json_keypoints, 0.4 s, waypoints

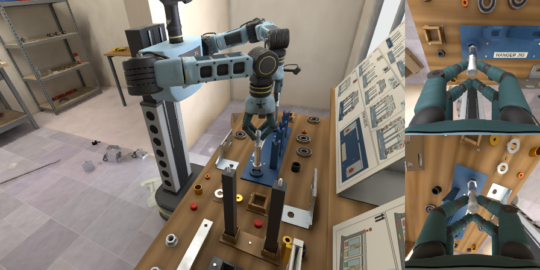R 498 -279 163, 0 1 -100, -94 -33 0, 10, tips 19 -12 131, 19 13 131, -19 6 128, -19 -6 128. L 485 3 164, 0 0 -100, 0 -100 0, 9, tips 19 12 130, 19 -13 130, -19 -5 128, -19 5 128. Base. Camera 629 -844 543, -42 72 -55, 89 45 -10
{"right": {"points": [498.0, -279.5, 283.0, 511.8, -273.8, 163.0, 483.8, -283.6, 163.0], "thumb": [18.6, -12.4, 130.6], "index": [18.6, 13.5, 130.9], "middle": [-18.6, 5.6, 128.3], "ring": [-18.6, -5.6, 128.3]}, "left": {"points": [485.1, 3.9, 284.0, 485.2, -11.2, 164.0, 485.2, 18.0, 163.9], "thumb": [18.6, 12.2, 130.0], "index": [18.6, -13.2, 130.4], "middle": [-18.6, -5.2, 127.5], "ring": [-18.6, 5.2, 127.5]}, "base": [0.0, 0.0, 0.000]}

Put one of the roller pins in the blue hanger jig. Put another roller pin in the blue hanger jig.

{"right": {"points": [498.0, -279.4, 267.0, 507.3, -275.5, 147.0, 488.4, -282.0, 147.0], "thumb": [18.6, -1.4, 125.7], "index": [18.6, -4.6, 122.9], "middle": [-18.6, -4.4, 123.2], "ring": [-18.6, 4.4, 123.2]}, "left": {"points": [485.0, 0.4, 267.9, 484.9, -6.6, 147.7, 485.5, 13.4, 148.2], "thumb": [18.6, -4.8, 121.8], "index": [18.6, 13.8, 115.4], "middle": [-18.6, 12.5, 116.6], "ring": [-18.6, -12.5, 116.6]}, "base": [0.7, -0.4, 0.001]}
